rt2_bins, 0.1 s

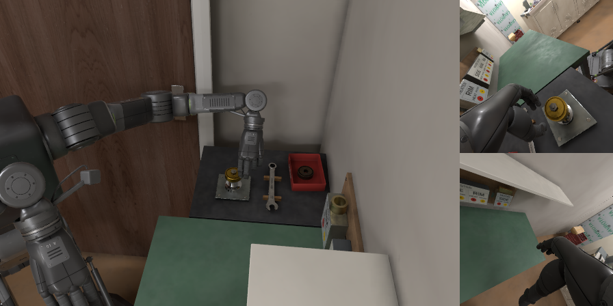R 427 82 378, 0 0 -100, 100 0 0, 96, tips 15 -12 123, 21 106 124, 4 106 125, -13 107 122, -28 104 102. L 118 671 98, 0 0 -100, -73 69 0, 34, tips 15 -22 124, 23 -71 126, 6 -71 126, -10 -40 66, -21 -39 59. Base. Camera 884 71 1059, -60 42 -68, 57 82 0

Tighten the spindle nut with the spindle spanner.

0 128 128 128 128 128 128 0 128 128 128 128 128 128 128 128 128 128 128 128 128 128 128 131 132 126 129 128 151 168 128 126 128 128 128 128 128 129 128 128 128 127 128 128 128 128 128 128
